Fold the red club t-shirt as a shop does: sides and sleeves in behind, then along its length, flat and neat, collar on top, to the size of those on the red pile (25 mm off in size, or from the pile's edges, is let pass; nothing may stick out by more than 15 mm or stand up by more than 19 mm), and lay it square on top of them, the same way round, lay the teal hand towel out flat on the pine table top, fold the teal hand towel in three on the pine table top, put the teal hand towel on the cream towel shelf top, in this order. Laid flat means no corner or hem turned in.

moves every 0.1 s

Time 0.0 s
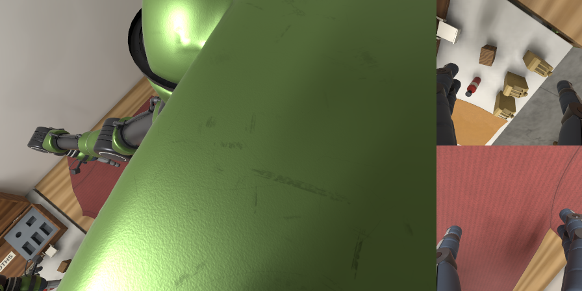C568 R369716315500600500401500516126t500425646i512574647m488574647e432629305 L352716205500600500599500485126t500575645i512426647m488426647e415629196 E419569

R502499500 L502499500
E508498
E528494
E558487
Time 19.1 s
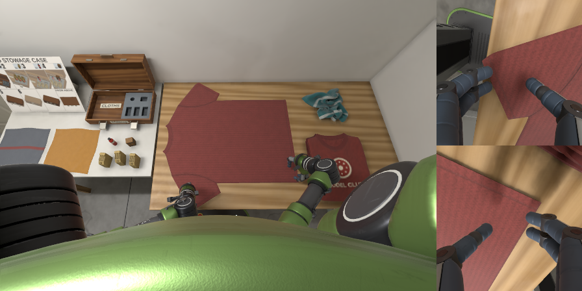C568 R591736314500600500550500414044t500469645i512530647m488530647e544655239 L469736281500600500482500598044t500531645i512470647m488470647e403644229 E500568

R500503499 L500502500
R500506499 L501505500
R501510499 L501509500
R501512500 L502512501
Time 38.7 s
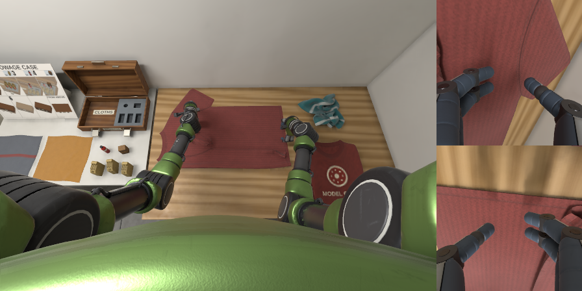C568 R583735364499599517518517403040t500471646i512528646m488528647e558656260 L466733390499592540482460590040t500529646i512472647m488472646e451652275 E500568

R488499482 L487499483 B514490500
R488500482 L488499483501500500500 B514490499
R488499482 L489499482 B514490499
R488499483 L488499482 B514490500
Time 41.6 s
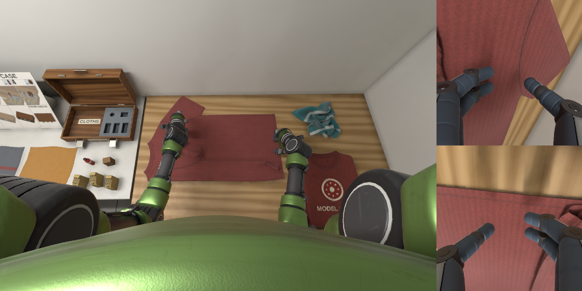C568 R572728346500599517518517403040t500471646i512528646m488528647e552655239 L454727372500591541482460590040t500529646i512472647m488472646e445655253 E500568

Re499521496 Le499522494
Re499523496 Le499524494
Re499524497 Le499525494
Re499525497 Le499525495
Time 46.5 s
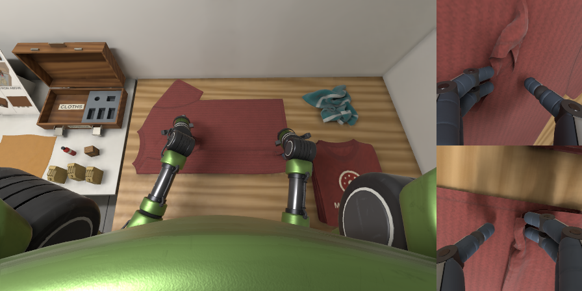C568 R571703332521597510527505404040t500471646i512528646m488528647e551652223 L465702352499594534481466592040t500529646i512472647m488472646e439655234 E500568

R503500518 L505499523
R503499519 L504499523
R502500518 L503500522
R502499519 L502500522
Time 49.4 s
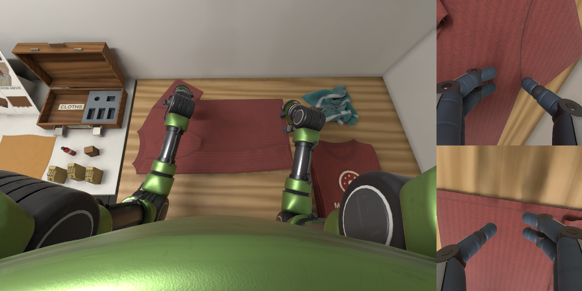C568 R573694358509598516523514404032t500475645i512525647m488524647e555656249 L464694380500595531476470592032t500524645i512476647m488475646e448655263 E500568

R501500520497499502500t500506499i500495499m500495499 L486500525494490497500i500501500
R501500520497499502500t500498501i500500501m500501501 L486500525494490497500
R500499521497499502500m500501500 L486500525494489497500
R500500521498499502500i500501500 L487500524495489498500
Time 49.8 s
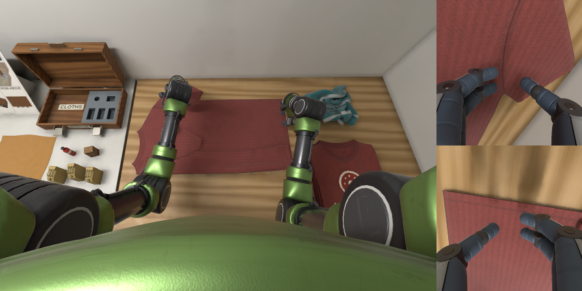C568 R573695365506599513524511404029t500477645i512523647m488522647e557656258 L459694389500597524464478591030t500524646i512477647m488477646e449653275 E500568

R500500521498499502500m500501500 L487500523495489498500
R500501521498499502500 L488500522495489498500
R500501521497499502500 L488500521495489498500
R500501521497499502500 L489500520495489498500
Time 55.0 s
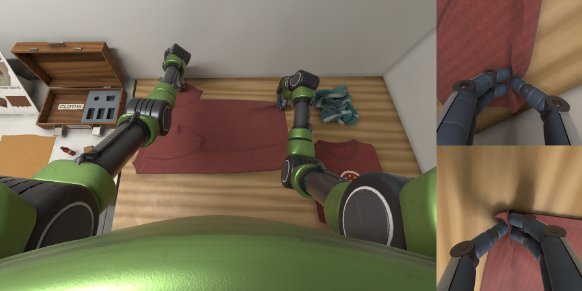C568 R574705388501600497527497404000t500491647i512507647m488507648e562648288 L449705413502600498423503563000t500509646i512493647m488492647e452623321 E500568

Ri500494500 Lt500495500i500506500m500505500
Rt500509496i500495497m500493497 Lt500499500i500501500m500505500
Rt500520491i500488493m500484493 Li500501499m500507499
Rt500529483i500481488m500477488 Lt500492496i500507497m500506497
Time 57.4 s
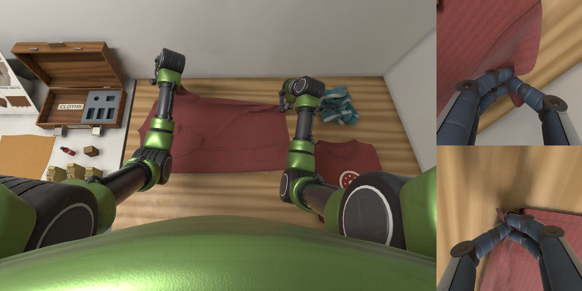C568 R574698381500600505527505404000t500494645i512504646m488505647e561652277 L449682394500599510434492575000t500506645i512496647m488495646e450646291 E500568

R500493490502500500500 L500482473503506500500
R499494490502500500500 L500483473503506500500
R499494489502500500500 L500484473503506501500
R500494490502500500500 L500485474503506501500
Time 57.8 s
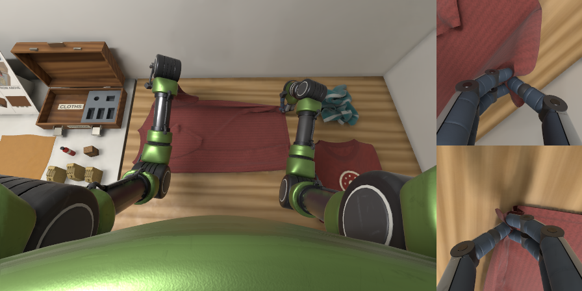C568 R573696378500600507527507404000t500494645i512504646m488505647e560653273 L449676385500599514440489579000t500506645i512496647m488495646e449650282 E500568

R500495489502500500500 L500487476502505501500
R500496491502500500500 L500489478502505501500
R500497492502500500500 L499492481502504501500
R500498494 L499495485
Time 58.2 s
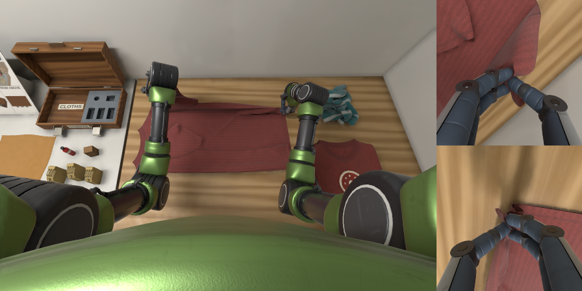C568 R574695375500600510527509404000t500494645i512504646m488505647e559654270 L449672377499599517445485582000t500506645i512496647m488495646e448653274 E500568

L500497491501502500500
L500498496500501500500
R500499499
hold
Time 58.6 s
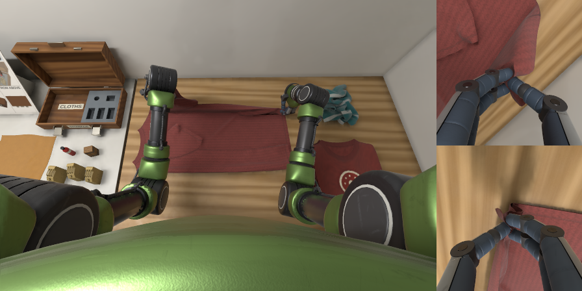C568 R574695375500599510527510404000t500494645i512504646m488505647e559654269 L449671376500598518446485583000t500506645i512496647m488495646e448653272 E500568

hold
hold
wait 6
R500499498501500500500 L500500495500501500500
R500499496 L500500491501502500500
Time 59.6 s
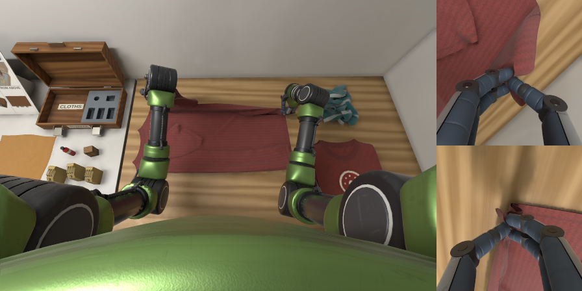C568 R574695375500599510527510404000t500494645i512504646m488505647e559654269 L449671375500598518446485583000t500506645i512496647m488495646e448653272 E500568

R500500494502500500500 L500502485501504501500
R500500492502500500500 L500503482502505501500
R500501490503500500500 L500505478502506501500
R500500490503500500500 L500506476502506501500
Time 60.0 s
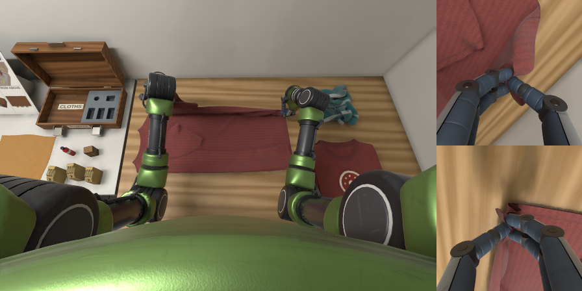C568 R574695372499599513527512404000t500494645i512504646m488505647e559655265 L449672370500598519451483586000t500506645i512496647m488495646e447655265 E500568

R500501491503500500500 L501508476502506501500
R500502491503500500500 L501510476501506501500
R500502492503500500500 L500512477500506501500
R499503492503500500500 L500515478500506501500
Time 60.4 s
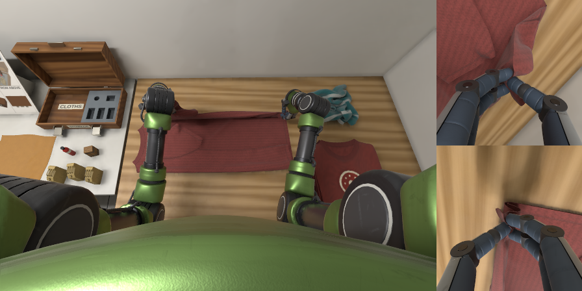C568 R574696370499599516527516405000t500494645i512504646m488505647e558656261 L450676362500598521458481589000t500506645i512496647m488495646e445656255 E500568

R499503493 L500518478500505501500
R500504493502500499500 L500520478500505501500t500473483
R500505494502500499500 L500521479500505501500
R500505494503500500500 L500522480500505501500
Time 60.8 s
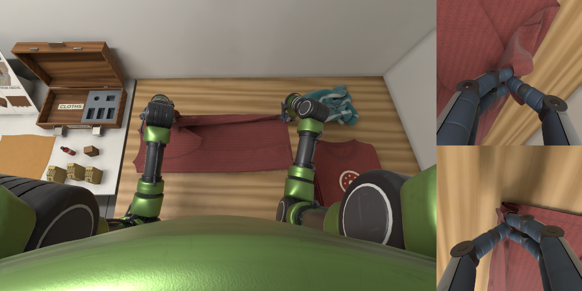C568 R574697368500598519527518405000t500494645i512504646m488505647e557656257 L450683355500598521464481591000t500506645i512496647m488495646e444656245 E500568

R500505494 L500522480500504501500
R500505493 L500522480500504501500
R500505493 L500521479500503501500
R500505493 L500520479499503501500
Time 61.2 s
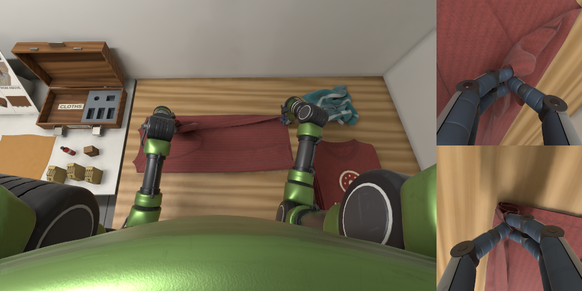C568 R574699366499598521527520406000t500494645i512504646m488505647e556656255 L450691348500598521469480593000t500506645i512496647m488495646e442655236 E500568

R500505493 L500519480499503500500
R500506493 L500518481499503500500
R500506493 L500517482499502500500
R500505494 L500515483498502501500
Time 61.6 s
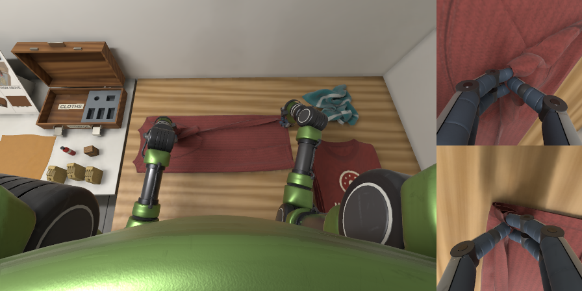C568 R574701364500598521527520406000t500494645i512504646m488505647e556656252 L450697341500598519472481594000t500506645i512497647m488495646e441654229 E500568

R500504495 L500512487
R500503496 L500509490
L500505494499501500500
hold
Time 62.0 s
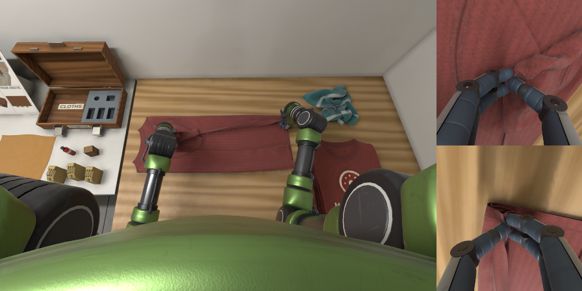C568 R574703363499598521527520406000t500494645i512504646m488505647e555656251 L450701337499598518473483595000t500506645i512497647m488495646e441653226 E500568

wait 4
L500500499
hold
hold
hold
R500499499498500500500t500524485i500483490m500480489 L500500500499500500500t500477485i500519489m500518489
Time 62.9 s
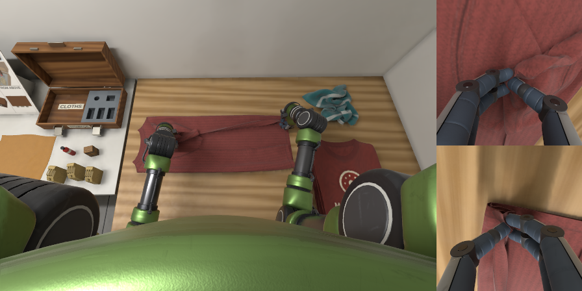C568 R574703362500598521527520406000t500494645i512504646m488505647e555656251 L450701337500598517473483595000t500506645i512497647m488495646e441653226 E500568

R500499500496500500500t500506495i500498497m500497496 L500499500497500500500t500494495i500502496m500502496
R500499500494500500500t500485500i500516500m500516499 L500499501495500500500t500515500i500485499m500484500
R500498501494500500500t500479501i500521501m500522500 L500498502494500500500t500521501i500479500m500479501
R500498501493500500500t500475502i500523501m500524501 L499498502494500500500t500526502i500476501m500477501
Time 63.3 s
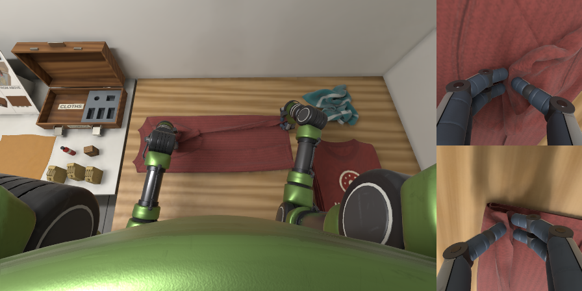C568 R574703363500599515527514405016t500483644i512515646m488516646e556656254 L450701338500599512473488596014t500516644i512486646m488484646e441654229 E500568

R500497501493500500500t500487501i500513501m500513501 L500497502494500500500t500514501i500486501m500488501
R500496502493500499500t500496500m500504500 L500496502494500500500t500505500
R499496502493500500500i500501500 L501494503493500500500i500499500
R498495503493500500500 L502493505493500500500t500499500
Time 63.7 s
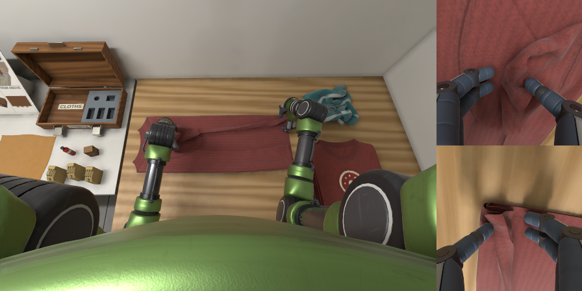C568 R574702363500600506527506404041t500471645i512528647m488528646e557656259 L450700339500600505473495596041t500530645i512472646m488472647e442655234 E500568

R496494503492500500500 L502492506492501500500
R496494503492500500500 L503492507492501500500
R496494503492500500500 L503492508492501500500
R497495503493500500500 L504494509493501500500
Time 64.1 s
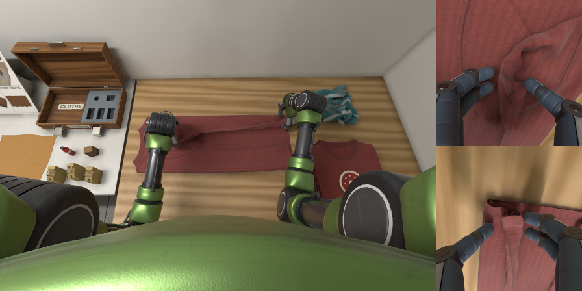C568 R573700364500600497527497404040t500471645i512528646m488528646e558655265 L451698341500600495474505597040t500529645i512472646m488472647e444656242 E500568

R497497503493500500500 L504495510494502500500
R497498503493500500500 L505497511494502499500
R497498502493500500500 L506497511494502499500
R497498502494500500500 L506498512494502500500
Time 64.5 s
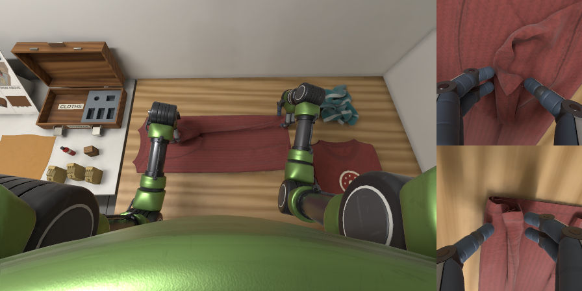C568 R572699365500599488527488404040t500471645i512528646m488528646e559654271 L453696345500599487476513596040t500529645i512472646m488472647e445656251 E500568

R497499502494500500500 L506498513495502500500
hold
L502499504
hold
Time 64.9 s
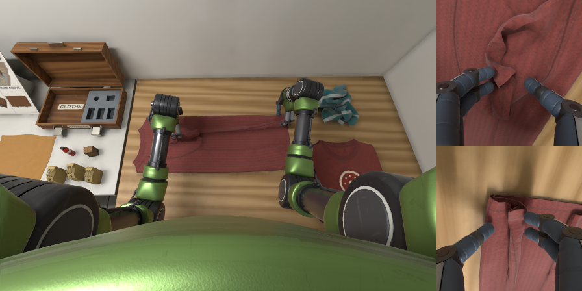C568 R571699365500598483527483405040t500471645i512528646m488528646e560653274 L454696348500598483478517596040t500529645i512472646m488472647e446656256 E500568

hold
hold
hold
hold
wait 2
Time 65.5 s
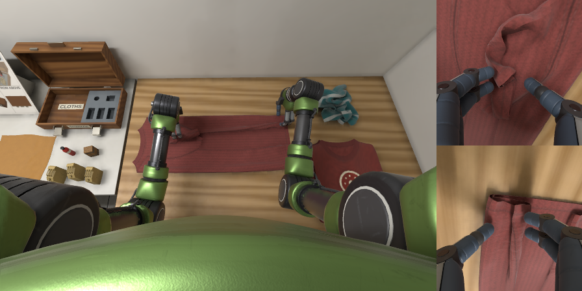C568 R571699366500598483527483405040t500471645i512528646m488528646e560653274 L454696348500599483478517596040t500529645i512472646m488472647e446656257 E500568

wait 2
R500500499499499500500 L501501499498498500500
R500501499 L502503500497496501500
R500503499498498500500 L504507501494494501500
R501504498497497501500 L504509501493493502500
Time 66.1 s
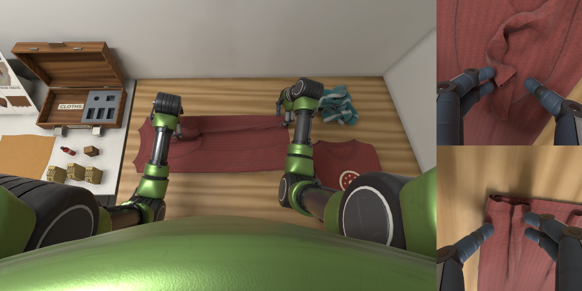C568 R571700366500598481528482406040t500471645i512528646m488528646e560653275 L455697348500598479474520595040t500529645i512472646m488472647e446656259 E500568

R501504497496497501500 L505509501492492502500
R501503496497497501500 L504507501494492502500
R500502494 L503504499496494502500
R500501493499498500500 L502502496498496501500
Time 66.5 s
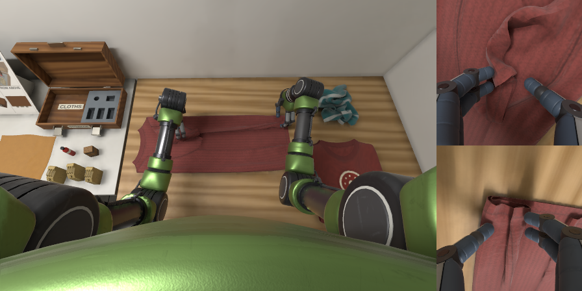C568 R571701364500597478532479408040t500471645i512528646m488528646e560653276 L457700348500596471465527590040t500529645i512472646m488472647e447655264 E500568

R500500491500499500500 L501501492499497501500
R501500491500499500500 L500500489
R501500490 L499500486500498500500
R501499489 L500499484
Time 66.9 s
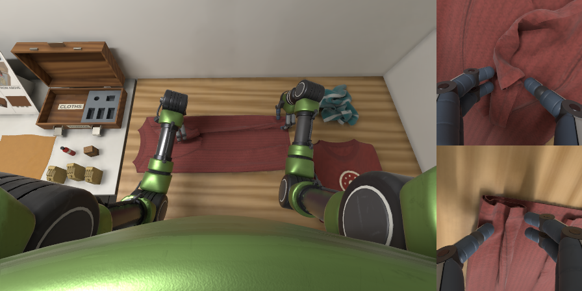C568 R572701362500597478533479408040t500471645i512528646m488528646e560653274 L457700345500596471462527589040t500529645i512472646m488472647e447655262 E500568

R501499488 L500500482500498500500
R500499487 L500500480
R500499487 L499499478
R500500487500499500500 L499499476
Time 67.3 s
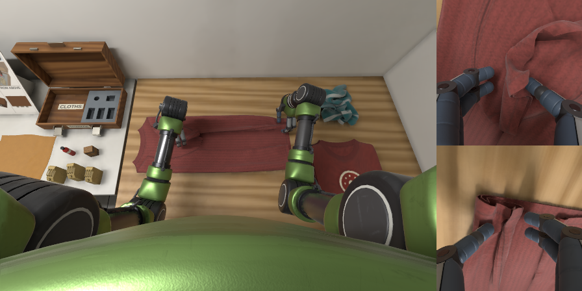C568 R572701358500597478533479408040t500471645i512528646m488528646e559654270 L457700339501596471461527588040t500529645i512472646m488472647e446656256 E500568

R501500486 L500499475500499501500
R501499486 L500500474
R500500485 L499500474
R500500486 L499500474500499500500
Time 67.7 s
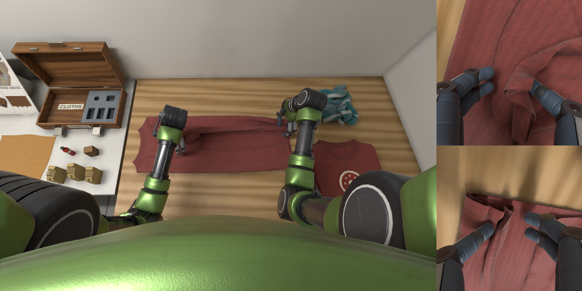C568 R572701354500597478534479408040t500471645i512528646m488528646e559655266 L457700331500596471460527588040t500529645i512472646m488472647e444656248 E500568

R500500486 L499500475
R501499485 L500500475500499500500
R501499485500499500500 L499500476500499500500
R500499486 L499499478500498500500
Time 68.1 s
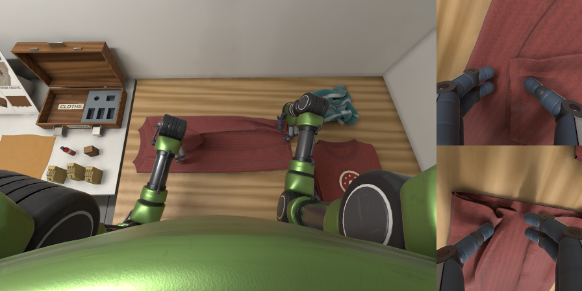C568 R572701348500597478534479408040t500471645i512528646m488528646e558656261 L457700322500596471459526587040t500529645i512472646m488472647e442656240 E500568

R500499486500498501500 L499499479500497501500
R500497487501497501500 L499497481501497501500
R501492486502495501500 L499492482503497501500
R502487486504493501500 L499487482505496501500
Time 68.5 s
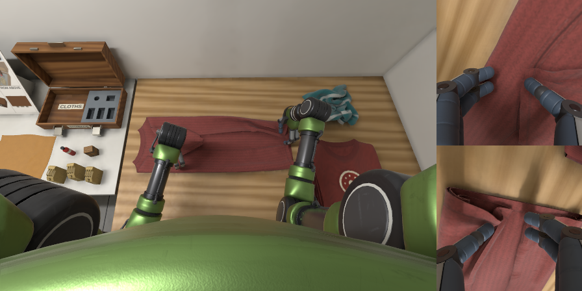C568 R573701344500598479537480409040t500471645i512528646m488528646e557656257 L457699315500596473456525586040t500529645i512472646m488472647e440655233 E500568

R502483487505491502500 L498483483506495501500
R502483488505490502500 L498481485507495501500
R502485491504491502500 L498484488506496501500
R502489493503493501500 L499488491505497501500
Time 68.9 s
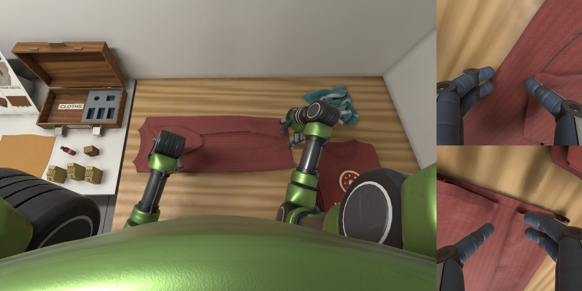C568 R573695340500599485548486413040t500471645i512528646m488528646e556656253 L456694310500598480450517585040t500529645i512472646m488472647e436653226 E500568

R501493496 L499493495
hold
hold
hold
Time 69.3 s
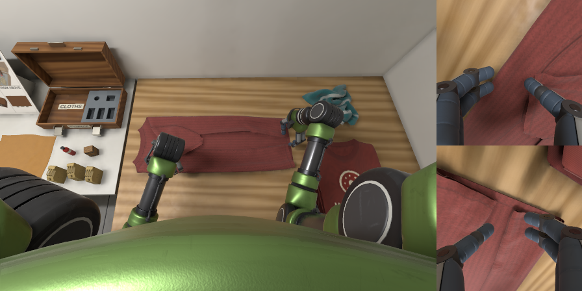C568 R574693339500599486551488415040t500471645i512528646m488528646e556656253 L456692309500598483449515585040t500529645i512472646m488472647e435653225 E500568

hold
R499500499
R497500499 B500498500
R496500499 B500496500
R495499499 B500495500
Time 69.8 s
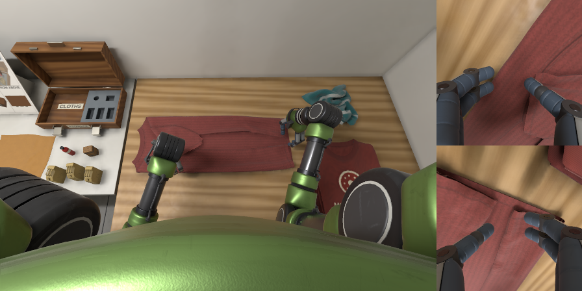C568 R573693339500599486550488415040t500471645i512528646m488528646e556656252 L456692309500598483449515585040t500529645i512472646m488472647e436653225 E500568

R494499499 B500494500
R491499499 B500492500
R489499499 B500491500
R488500499 B500490500
